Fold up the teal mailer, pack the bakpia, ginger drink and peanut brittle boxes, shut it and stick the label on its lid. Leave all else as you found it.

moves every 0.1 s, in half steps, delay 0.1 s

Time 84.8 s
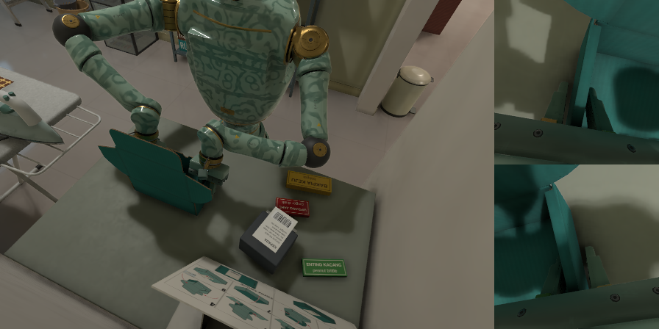C552 R428686379487594468408501539026e385596433 L478685358487593465408502540026e557643374

R502430505519494494500 L502428505522504491500
R504414509524492492500 L501412507526506489500
R503412511524490492500 L504412509527508487503
R496414512524486492500 L515416510527510487500
R489418517522478491500 L532424512526516489507
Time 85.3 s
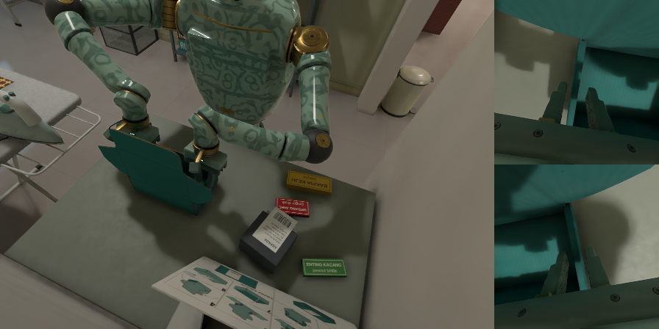C552 R428666381495599486405500531026e384583437 L480664360495599487411501546029e553625366

R476432526515460492500 L562452514516528495500
R462450534505446494503 L588484516505536498507e586504508
R456462538499440493500 L602500516500540500500e602520521
R453470539496440494500 L604502517499542502507e606518530
R451476538496440494500 L604502517499542502500e607514537
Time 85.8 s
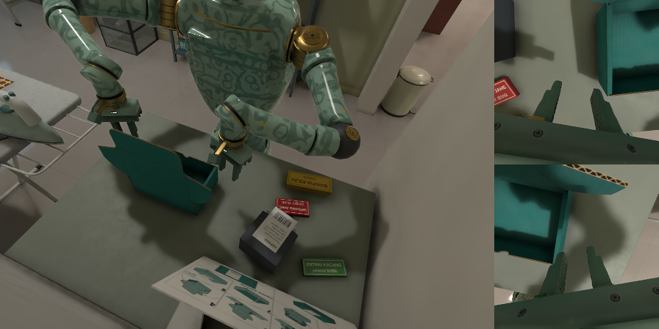C552 R418653389507599491401505484029e374583453 L502658364494600495431499572050e575624369

R451476538496440494500 L606504516499540502507e607510546
R451476538496440495500 L604504516499540502500
R456476538496444495500 L605504518499542502507
R474484525497464496500 L605504518500542500500
L606504516500542500508
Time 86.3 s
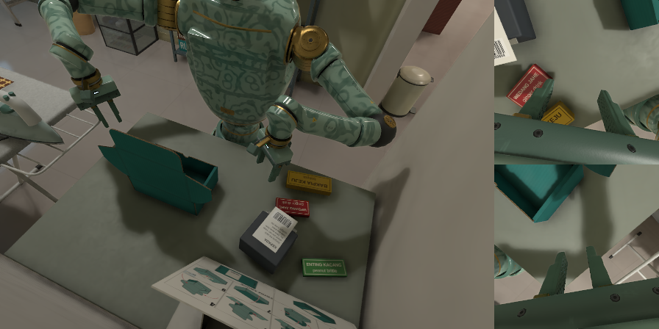C552 R406647398516598493421509439029e367588468 L529660369490599497463499593064e604623385

R500500500 L604504516499540502500
L605504518499540502507
L603502519499542502500
R499500502 L602500516497542501507
L603500515496542503500
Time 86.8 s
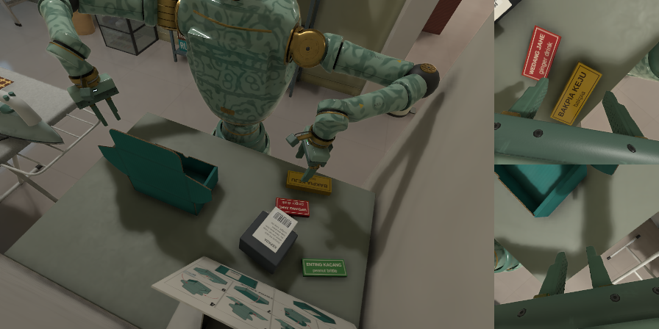C552 R406647398516598493422509438029e367588468 L557661373488599501500499600086e624591410

L596500514498538504500
L561498509499522502500
L522500505500510500500
hold
L498500499500500500500
